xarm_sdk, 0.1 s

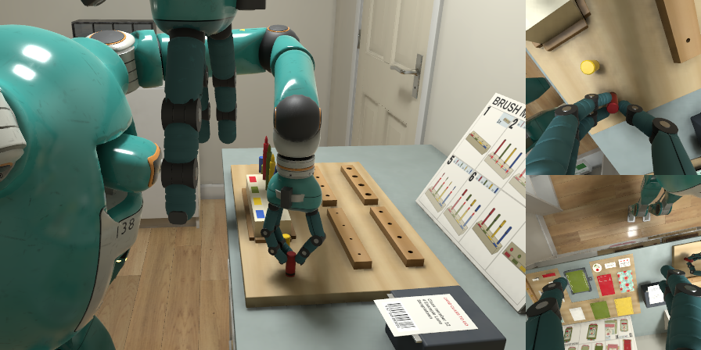R 321 -354 373, 0 0 -100, 0 100 0, 126, tips 0 -75 146, 12 74 147, -12 74 147. L 404 30 64, 0 0 -100, 93 -38 0, 9, tips 0 15 146, 12 -10 147, -12 -12 147. Base. Camera 378 -688 493, -3 93 -37, 100 4 1
right.set_servo_cartesian([320.9, -354.2, 373.5, 179.9, 0.0, 179.9])
right.set_gripper_position(850)
right.move_thumb(0.0, -74.9, 145.6)
right.move_index(11.5, 73.6, 146.7)
right.move_middle(-11.5, 73.6, 146.7)
left.set_servo_cartesian([403.9, 30.1, 63.6, 179.8, 0.1, 67.8])
left.set_gripper_position(62)
left.move_thumb(0.0, 15.1, 146.1)
left.move_index(11.5, -10.4, 147.0)
left.move_middle(-11.5, -11.9, 147.2)
base.move(0.0, 0.0, 0.0)

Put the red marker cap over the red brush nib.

right.set_servo_cartesian([321.1, -354.3, 373.2, 179.9, 0.0, 179.9])
left.set_servo_cartesian([404.0, 30.2, 63.3, 179.8, 0.1, 67.8])
left.set_gripper_position(0)
left.move_thumb(0.0, 8.4, 143.0)
left.move_index(11.5, -5.8, 145.0)
left.move_middle(-11.5, -9.4, 145.3)
base.move(-0.2, 0.1, 0.0)
